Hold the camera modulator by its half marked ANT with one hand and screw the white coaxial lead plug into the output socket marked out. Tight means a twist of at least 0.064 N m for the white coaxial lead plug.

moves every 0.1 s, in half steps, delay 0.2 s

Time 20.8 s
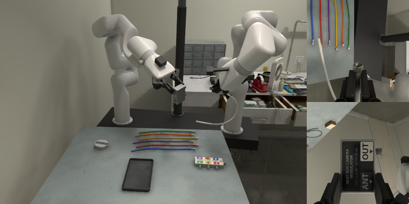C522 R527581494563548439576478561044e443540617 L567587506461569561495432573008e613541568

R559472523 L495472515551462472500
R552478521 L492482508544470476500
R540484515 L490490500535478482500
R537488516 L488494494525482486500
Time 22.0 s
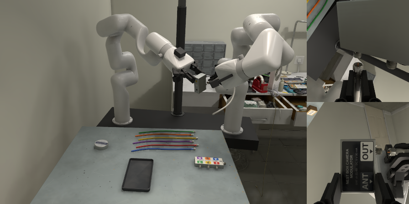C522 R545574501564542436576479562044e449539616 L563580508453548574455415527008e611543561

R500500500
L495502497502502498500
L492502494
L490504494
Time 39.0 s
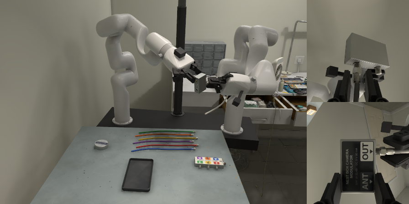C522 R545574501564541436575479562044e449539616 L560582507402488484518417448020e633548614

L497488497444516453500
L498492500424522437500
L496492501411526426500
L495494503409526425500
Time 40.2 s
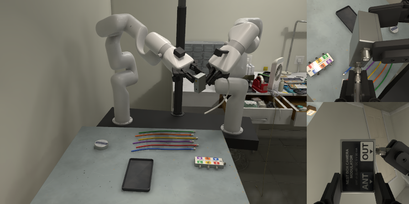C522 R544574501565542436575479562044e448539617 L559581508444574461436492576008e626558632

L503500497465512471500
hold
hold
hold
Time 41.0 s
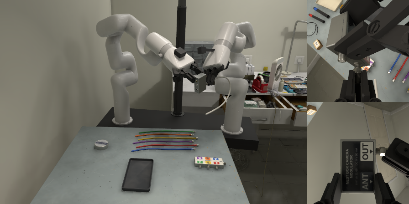C522 R545574501564541436576479562044e449539616 L559581508460570441448536577008e625563637

L507506494579478566500
L505506495588476572500e508450435
L502506498591476575500
L500506500589476574500
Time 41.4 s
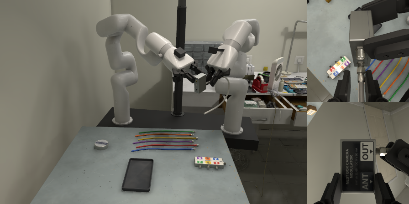C522 R545574501564541436576479562044e449539616 L560582507439572467434478572020e627554626

L500504502587476574500
L498506502589476576500
L498506502589476576500
L499506504589476576500
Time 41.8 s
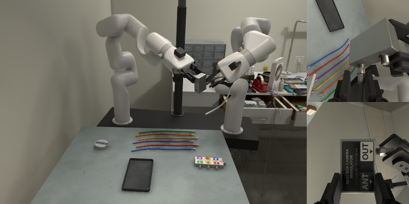C522 R545574501564541436576479562044e449539616 L560582507412546492454416527020e629548616

L499504504587476574500
L498500502574480563500
L498498500556484549500
L500496500531490528500
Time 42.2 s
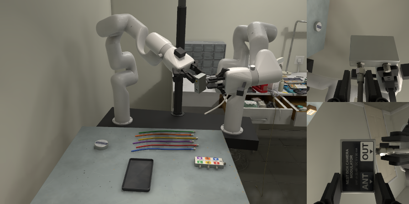C522 R545574501564541436576479562044e449539616 L560583507401499489505409460020e631547613

hold
hold
hold
L500500500500500500500
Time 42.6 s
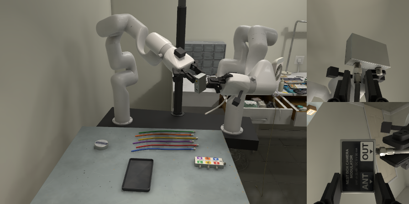C522 R545574501564541436576479562044e449539616 L560583507402489484518417448020e632548614

L500500500498500498480
L500496498487504489500
L500492498469508474500
L499490496444516453500
L498492498424522435500
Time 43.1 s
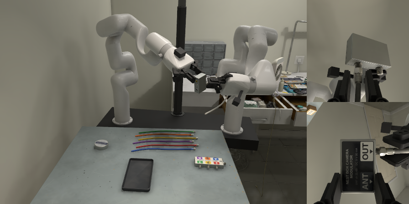C522 R545574501564541436576479562044e449539616 L560582507401492486513413453020e632547614

L496492501413526426500
L497492503411526426500
L495496503411526426500
L495498503409526426500
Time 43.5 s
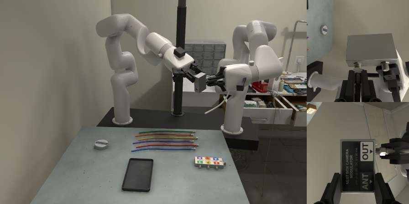C522 R545573501565540435575478562044e448539616 L559581507405531495469405505008e629548616

L494498508410528428500
L495498507412528428500
L495502507411526426500
L495502505414526429500
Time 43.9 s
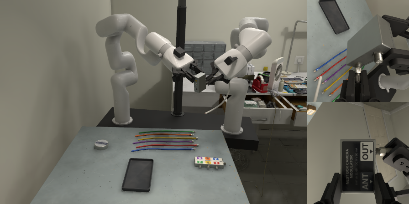C522 R545573501565541436575478562044e448539616 L559581507429567478437453562008e627553625

L498502502424524439500
L502502500440520452500
L502500500465512473500
L502500500487504489500
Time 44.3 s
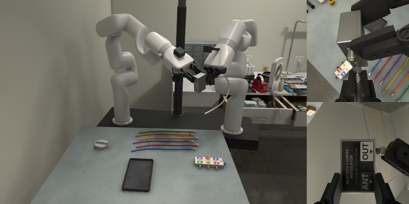C522 R544574501565542436575478562044e449539617 L558581508456572446444525579008e626562636

L500500500
hold
hold
L503500497518494516512e497486486
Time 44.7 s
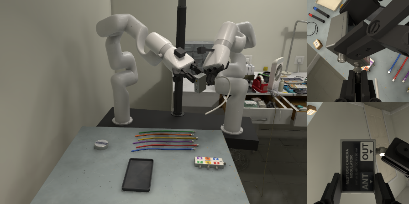C522 R545574501565541436575478562044e449539616 L559581508461570440449537577008e625563638

L506500492541488534500e499470469
L508502492564482553500e505454450
L505504495579478566500e510448438
L503504497586476572500
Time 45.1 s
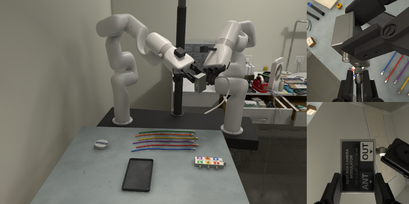C522 R545574501564542436576479562044e449539616 L559581507453573451440515579020e625558632

L503506497589476574500
L502508500591476575500
L500508500591476575500
L500508502591476575500
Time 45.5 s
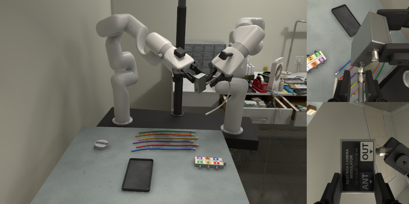C522 R545574501564541436575479562044e449539616 L560582506424563482439442554020e628550620

L499506504589476576500
L499504504589474576500
L498504502586476572500
L498500502574478563500
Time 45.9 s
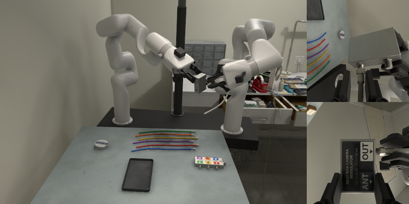C522 R545574501564541436576479562044e449539616 L560583507403524495476403495020e630547614

L498500500557484551500
L500496502531490530500
L502502500
hold
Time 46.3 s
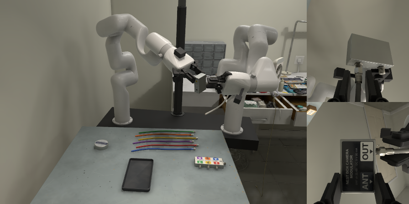C522 R545574501565541436575479562044e449539616 L560583507402490485516415450020e632548614

hold
hold
L500496498487504489480
L499492496469510474500
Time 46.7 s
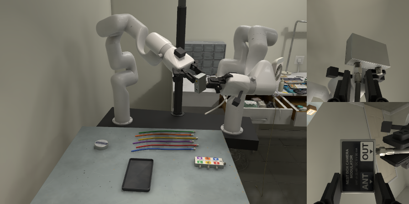C522 R545574501564541436575479562044e449539616 L560583507402488484519417448020e632548614

L497488497444516451500
L498492498424522435500
L496490501412526428500
L495494503409526426500
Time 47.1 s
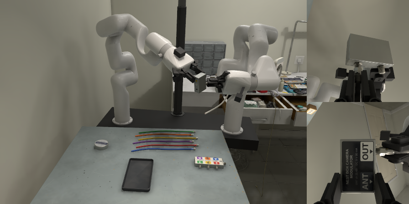C522 R545573500564540435576478562044e448539616 L560582507401508492495404472008e630547614

L493494506409526425500
L493496506409526426500
L493498506409528426500
L493500506409528426500
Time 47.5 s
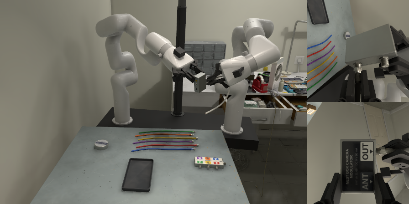C522 R544573501565541436575478562044e448539616 L559581507418557488444429543008e628550620

L495500505409528426500
L495502505412526428500
L498502502424522437500
L502500500439520450500
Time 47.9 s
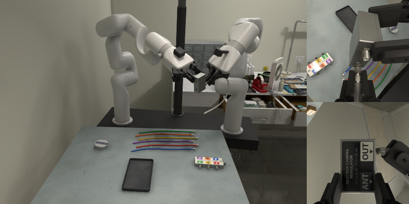C522 R544574501565542436575479562044e448539617 L559581508444574462436491576008e626558632

L503500497465512471500
hold
hold
hold
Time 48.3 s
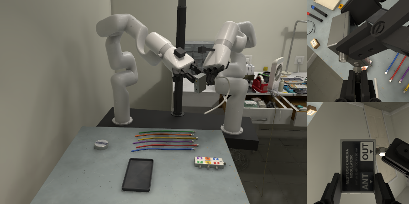C522 R545574501564541436576479562044e449539616 L559581508460570441448536577008e626563637

L502500498518494516512e495486487
L505498493539488534500e497470470
L508502490564482553500
L507504494579478566500
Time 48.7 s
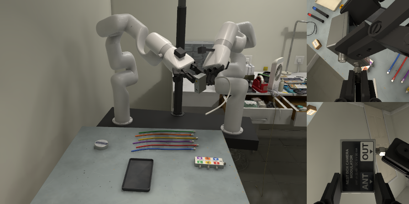C522 R545574501565541436575479562044e449539616 L559581507457571445444527578017e625561635

L503504497588476572500
L502504500589476574500
L500506500591476575500
L500508502589476576500
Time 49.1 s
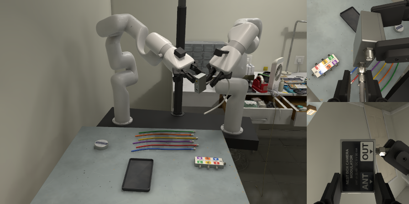C522 R545574501565541436575479562044e449539616 L560582506432569475436459565020e628552623

L498506502589476574500
L500506502589476576500
L498504502589476576500
L499504504587476574500
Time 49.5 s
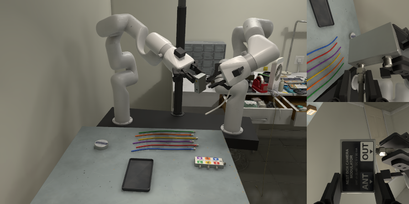C522 R545574501564541436576479562044e449539616 L560583507405530495470405503020e630547615

L498500502574480563500
L498498502556484547500
L498498500533490527500
L500498502511496512500
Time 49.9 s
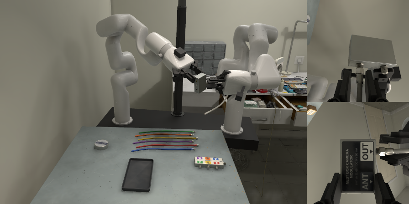C522 R545574501564541436575479562044e449539616 L560583507401495488510411455020e632547613

hold
hold
L498502500
L498500498492502494480
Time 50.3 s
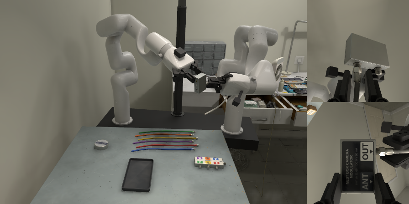C522 R545574501564541436575479562044e449539616 L560582507402488484518417448020e632548614

L498496498479506482500
L497490497457512465500
L498490498434520443500
L498492498416524431500
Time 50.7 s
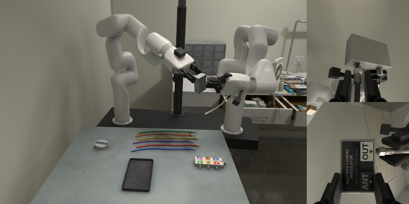C522 R545574501564541436576479562044e449539616 L559582507401495488510411456009e632547613

L497492503409526426500
L495494503409526426500
L493494506409526426500
L493496506409528426500
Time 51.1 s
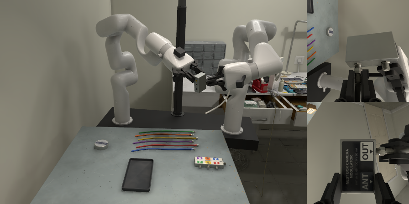C522 R545573501565541435576478562044e448539616 L559581507407537495463408512008e629548616

L495498507409528426500
L495500505409528426500
L495502505409528426500e483548568
L497502503419526432500
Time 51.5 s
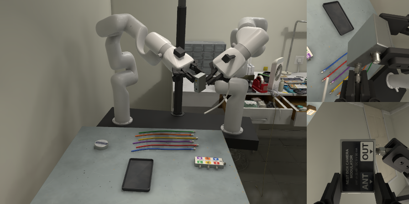C522 R545574501565542436575478562044e448539617 L559581508433570474435462566008e627554627

L500502502432522444500
L504500499452514462500
L502500500475508481500
hold
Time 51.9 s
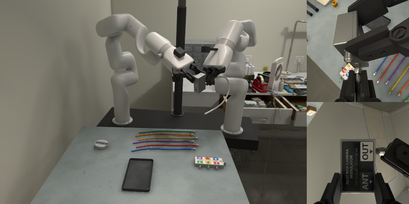C522 R545574501565542436575479562044e449539616 L558581508458571444445530578008e625563637

hold
hold
L503500497520496516512
L506498492541490534500
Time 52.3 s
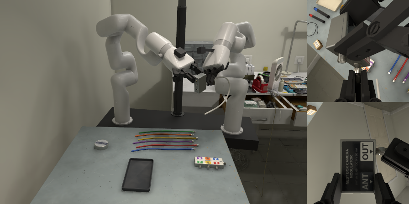C522 R545574501564542436576479562044e449539616 L558581508460570440448537577008e625564638

L508502490564482553500
L505504495579478566500
L503504497588476572500
L503506497591476574500
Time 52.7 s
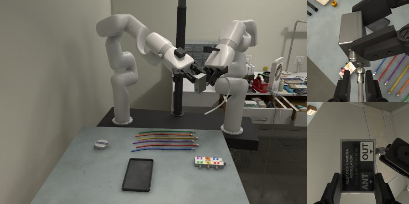C522 R545574501564541436575479562044e449539616 L559581507446573459437498577020e627556629

L502506500591476574500
L502506500591474575500
L498506502589474576500e505480460
L498508502589474574500
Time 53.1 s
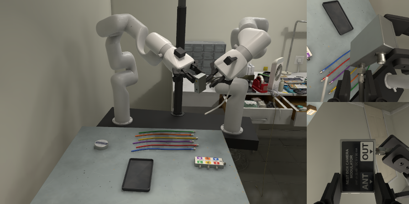C522 R545574501564541436576479562044e449539616 L560582506417555489445427541020e629549618

L501506504587476574500
L499504504587476574500
L498500502574478565500
L500496500556484549500
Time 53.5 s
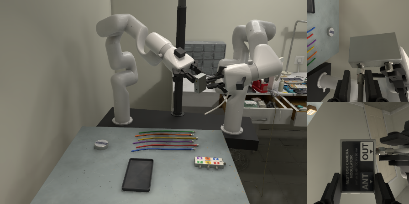C522 R545574501564541436576479562044e449539616 L560583507401513494488403479020e630547613

L502496500531490530500
L500500500513496511500
hold
hold
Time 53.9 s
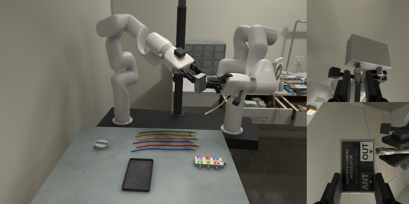C522 R545574501564541436576479562044e449539616 L560583507402488484518417448020e632548614

hold
L500496498485504489480
L500494498469508474500
L499490496444516453500
